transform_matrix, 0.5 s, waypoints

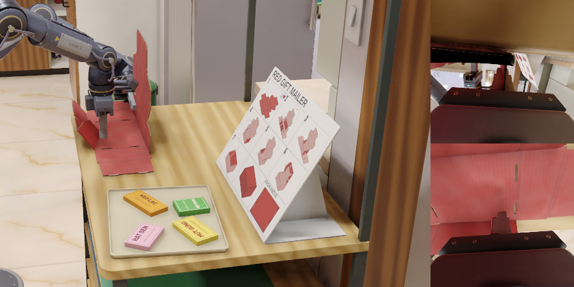R 499 -66 35, 0 0 -100, 4 -100 0, 0. L 613 107 48, 2 -98 -21, 100 2 -1, 2. Base. Camera 357 -1928 816, 22 89 -40, 97 -23 3
right matrix: 0.999 0.044 0.004 0.499 0.044 -0.999 0.000 -0.066 0.004 0.000 -1.000 0.035; gripper: 0.000
left matrix: -0.014 1.000 0.019 0.613 0.213 0.022 -0.977 0.107 -0.977 -0.010 -0.213 0.048; gripper: 0.002
base: 0.000 0.000 0.000

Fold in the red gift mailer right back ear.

right matrix: 0.999 0.042 -0.011 0.557 0.043 -0.947 0.319 -0.171 0.003 -0.319 -0.948 0.037
left matrix: -0.009 1.000 0.023 0.614 0.208 0.024 -0.978 0.106 -0.978 -0.004 -0.208 0.048; gripper: 0.000
